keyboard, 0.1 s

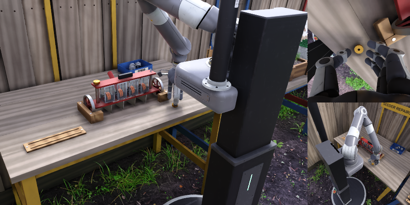R 143 670 1300, 0 100 0, 3 0 100, 44, tips 0 -35 176, 30 32 178, 0 33 178, -30 32 178. Base. Camera 719, 2 47 88, 100 -4 0

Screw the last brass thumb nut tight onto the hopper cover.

> f1 q4 x1
